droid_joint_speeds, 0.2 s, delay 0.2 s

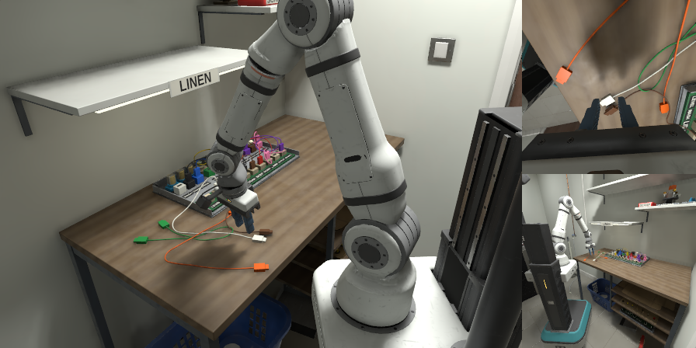R joints 36 16 134 -24 33 121, 326 -252 75, -14 -17 -97, 70 -71 3, 31. Torso joints 471. Base. Camera 268 553 651, 1 -88 -47, -100 1 -4

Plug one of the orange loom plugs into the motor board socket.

[-0.33, 0.01, 0.09, 0.32, 0.32, 1.29, 0.72, 0.000, 0.000, 0.000, 0.00]
